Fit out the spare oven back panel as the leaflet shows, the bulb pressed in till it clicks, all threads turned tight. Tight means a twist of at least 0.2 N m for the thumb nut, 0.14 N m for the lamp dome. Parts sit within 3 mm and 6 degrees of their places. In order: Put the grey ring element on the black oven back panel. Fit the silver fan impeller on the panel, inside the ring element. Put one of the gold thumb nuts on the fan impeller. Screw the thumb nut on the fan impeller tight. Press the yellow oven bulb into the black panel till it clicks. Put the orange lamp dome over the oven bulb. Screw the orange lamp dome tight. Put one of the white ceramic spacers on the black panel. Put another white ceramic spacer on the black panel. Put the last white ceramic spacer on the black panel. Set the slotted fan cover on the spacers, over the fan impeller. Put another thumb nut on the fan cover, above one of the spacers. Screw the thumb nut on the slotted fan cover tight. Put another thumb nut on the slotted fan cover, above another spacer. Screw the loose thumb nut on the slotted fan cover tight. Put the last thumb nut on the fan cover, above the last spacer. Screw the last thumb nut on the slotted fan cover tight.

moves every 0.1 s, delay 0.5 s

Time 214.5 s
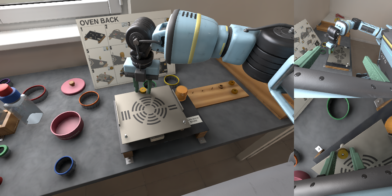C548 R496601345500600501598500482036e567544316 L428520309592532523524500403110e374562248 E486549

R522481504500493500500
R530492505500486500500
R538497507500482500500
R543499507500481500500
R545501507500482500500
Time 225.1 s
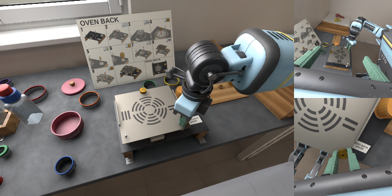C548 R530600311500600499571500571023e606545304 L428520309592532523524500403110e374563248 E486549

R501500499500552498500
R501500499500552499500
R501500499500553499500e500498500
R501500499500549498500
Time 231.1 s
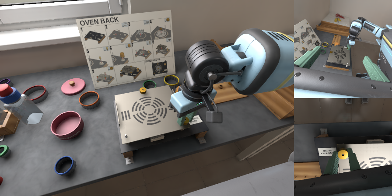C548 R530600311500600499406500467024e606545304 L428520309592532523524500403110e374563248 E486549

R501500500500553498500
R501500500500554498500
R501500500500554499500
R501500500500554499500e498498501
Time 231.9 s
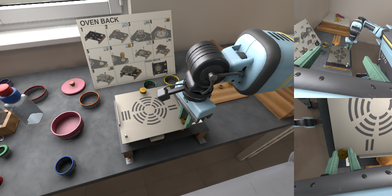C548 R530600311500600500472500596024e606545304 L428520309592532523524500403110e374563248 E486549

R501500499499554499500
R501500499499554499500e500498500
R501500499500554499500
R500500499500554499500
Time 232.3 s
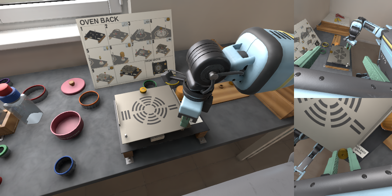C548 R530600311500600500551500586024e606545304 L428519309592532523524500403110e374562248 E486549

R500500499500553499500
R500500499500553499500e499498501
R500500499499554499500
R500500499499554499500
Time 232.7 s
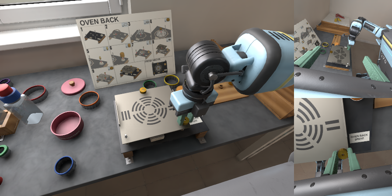C548 R530600311500600500598500522024e606544304 L428520309592532523524500403110e374563248 E486549

R500500499499550499500e500498500
R500500499499531499500
R500500499499511499500
hold
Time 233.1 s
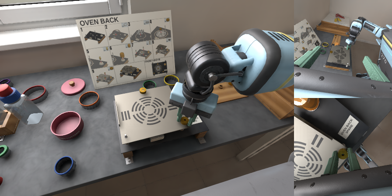C548 R530600311500600500583500444024e606544304 L428520309592532523524500403110e374562248 E486549

hold
R500500499500500500511
hold
hold
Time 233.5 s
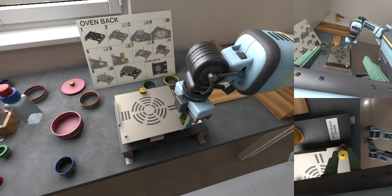C548 R530601311500600500531500405024e606544304 L428520309592532523524501403110e374563248 E486549

hold
R500500501499496500500
R500500501499477500500
R500500500500457500500
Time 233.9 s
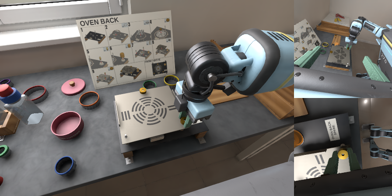C548 R530601311500600500529500404028e606544304 L428520309592532523524500403110e374563248 E486549

R500500500500448500500
R500500500500447501500e500498500
R500500500500447501500
R500500500500446501500
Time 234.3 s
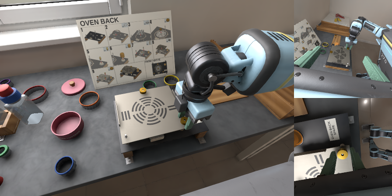C548 R530601311500600500530500404035e606544304 L428520309592532523524500403110e374563248 E486549

R500499500500446501500
R500500500500447500500e501498500
R500500500500447500500
R500500500500446501500
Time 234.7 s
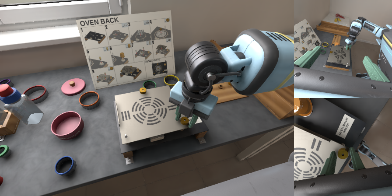C548 R530601311500600499586499449035e606544304 L428520309592532523524500403110e374563248 E486549

R501501500500446501500
R501500500500446501500e499498500
R500500500500447500500
R499500500500447500500
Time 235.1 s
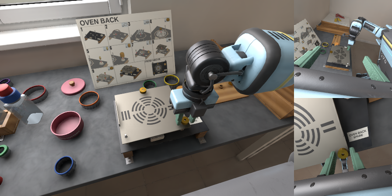C548 R530600311500600499596500527035e606545304 L428520309592532523524500403110e374563248 E486549

R499499500500446501500
R500500500500446501500e502498499
R501500500500446500500
R500500500500447500500
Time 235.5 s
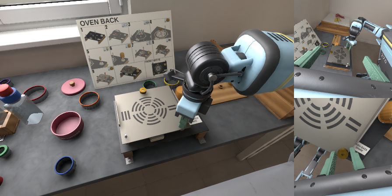C548 R530600311500600499546501589035e606545304 L428520309592532523524500403110e374563248 E486549

R500501500499447501500
R500500500499446501500e499499500
R500500500500446500500
R500500500500446500500
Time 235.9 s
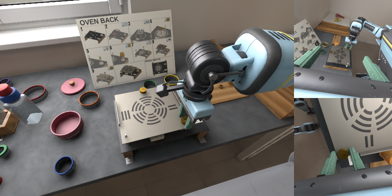C548 R530600311500600500467500594035e606545304 L428520309592532523524500403110e374562248 E486549

R500500500500447501500e501499499
R500500500500447501500
R500500500500446500500
R500501500500446500500
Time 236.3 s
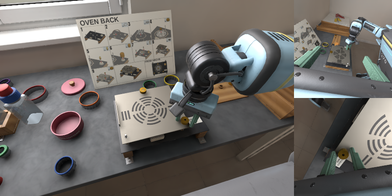C548 R530600311500600499409500541035e606545304 L428520309592532523524500403110e374562248 E486549

R500500501500447500500e501498500
R500499500500450500500
R500499500500469500500
R500500500499489500500
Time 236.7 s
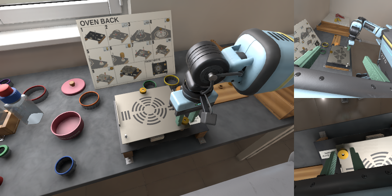C548 R530600311500600500404500472035e606545304 L428520309592532523524500403110e374563248 E486549

R500500500
R500500500500500500465
hold
hold
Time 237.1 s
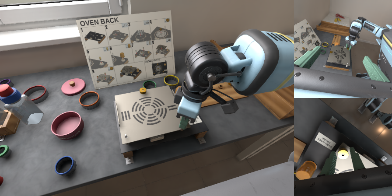C548 R530601311501600500462500407035e606545304 L428520309592532523524500403110e374563248 E486549

hold
R500500500500504500500
R500500500500523500500
R500500500500543500500
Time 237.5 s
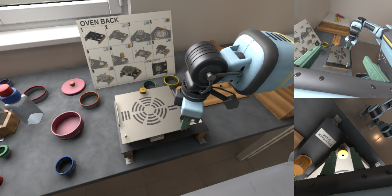C548 R530601311501600499472499404030e606546304 L428520309592532523524500403110e374563248 E486549

R500500500501552499500e499498501
R500500500500554499500
R500500500500553499500
R500500500501553499500e500498500
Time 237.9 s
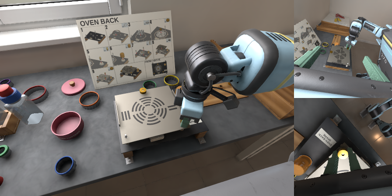C548 R530601311501600499470499405025e606546304 L428520309592532523524500403110e374563248 E486549

R500500500500554499500
R500500500500554499500
R500500500500554499500e498499501
R500500500500553499500
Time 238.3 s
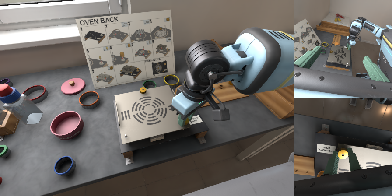C548 R530600311500600499414500449025e606545304 L428520309592532523524500403110e374562248 E486549

R501500500500553498500
R501500500500554498500e498498501
R500500500500554499500
R500500500499554499500
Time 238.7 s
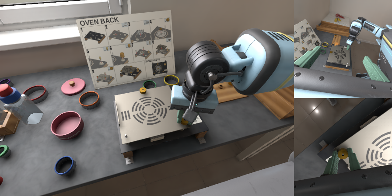C548 R530600311500600499404500527025e606545304 L428520309592532523524500403110e374563248 E486549

R500500500499554499500e498499501
R501500499499554499500
R501500499500554499500
R501500499500554499500e500499500
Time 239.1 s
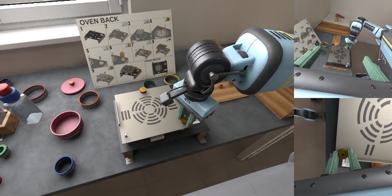C548 R530600311500600500453500588025e606544304 L428519309592532523524500403110e374562248 E486549

R500500499500554499500
R500500499499553499500
R500500499499553499500e498498501
R501500499500554499500
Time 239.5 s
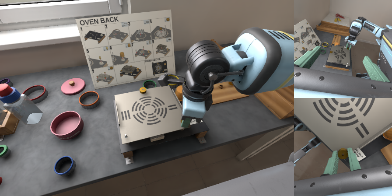C548 R530600311500600500532500595025e606544304 L428520309592532523524500403110e374562248 E486549

R501500499500554499500
R500500499500554499500
R500500499500554499500e497498501
R500500499499553499500
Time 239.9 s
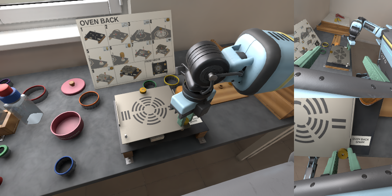C548 R530600311500600500591500541025e606545304 L428520309592532523524500403110e374562248 E486549

R500500499499553499500
R500500499499550499500
R500500499499532499500e498497501
hold
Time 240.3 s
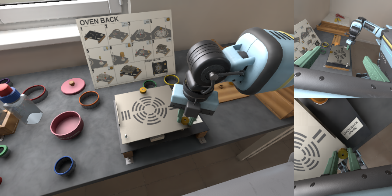C548 R530600311499600500592500462025e606545304 L428519309592532523524500403110e374562248 E486549

R500500499499502499500
hold
hold
R500500499499499499510
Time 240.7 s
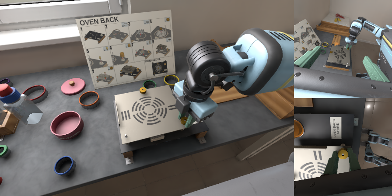C548 R530600311499600500538500408025e606545304 L428520309592532523524500403110e374562248 E486549

hold
hold
hold
R500500501500496500500
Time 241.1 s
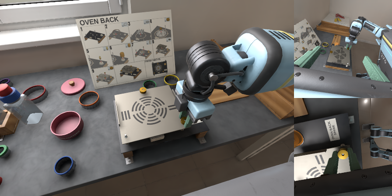C548 R530600311500600500528500404025e606544304 L428520309592532523524500403110e374562248 E486549

R500500501500478501500
R500500500500458501500
R500500500500448500500
R500500500500446500500e501498500
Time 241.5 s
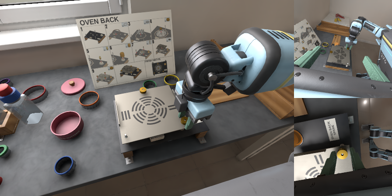C548 R530600310501600499529499404035e606544304 L428520309592532523524500403110e374562248 E486549

R500500500500446501500
R500500500500446501500
R500501500500446500500
R500500500500446500500e501498500
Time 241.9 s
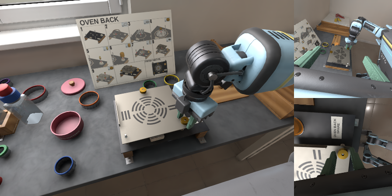C548 R530600311500600499558499419035e606544304 L428520309592532523524500403110e374562248 E486549

R500500500499446500500
R500500500499447501500
R500500500500446501500
R501500500500446501500e502498499
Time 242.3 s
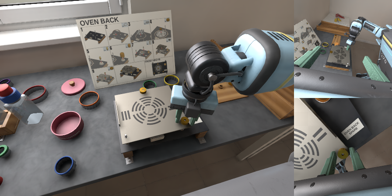C548 R530601311500600500599500487035e606545304 L428520309592532523524500403110e374563248 E486549

R500500500500447500500
R500500500500447500500
R500500500500446501500
R500500500500446501500e500498500
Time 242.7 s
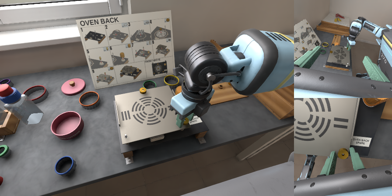C548 R530601311501600499583500555035e606545304 L428520309592532523524500403110e374563248 E486549

R500500500500446500500
R500499500499446500500
R500499500499446501500
R500501500500447501500e502499499
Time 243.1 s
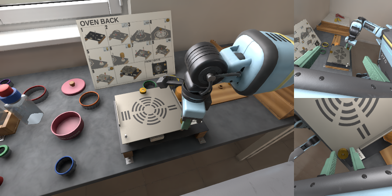C548 R530601311501600499507500600035e606545304 L428520309592532523524500403110e374563248 E486549

R500501500500447501500
R500500500500446500500
R500500500500446500500
R500500500500446500500e501498500
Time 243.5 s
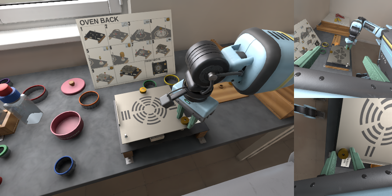C548 R530600311501600499432501573035e606545304 L428520309592532523524500403110e374562248 E486549

R500500500500446501500
R500500500500446501500
R500500500500447500500
R500500500500450500500e498498501
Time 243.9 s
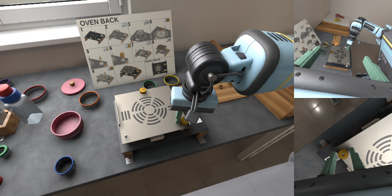C548 R530601311500600499400500501035e606545304 L428520309592532523524500403110e374563248 E486549

R500500500500469500500
R500500500500489500500
hold
R500500500500500500465
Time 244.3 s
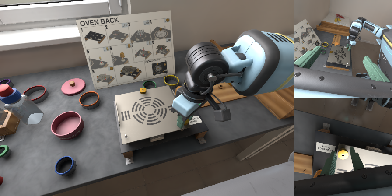C548 R530601311500600500431500427035e606546304 L428520309592532523524500403110e374563248 E486549

hold
hold
hold
R500500500500504500500
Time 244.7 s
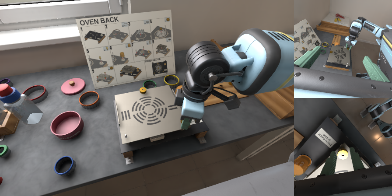C548 R530600311500600500473500404035e606545304 L428520309592532523524500403110e374562248 E486549

R500500500500523500500
R500500500500543500500
R500500500500552499500e501498500
R500500500500554499500
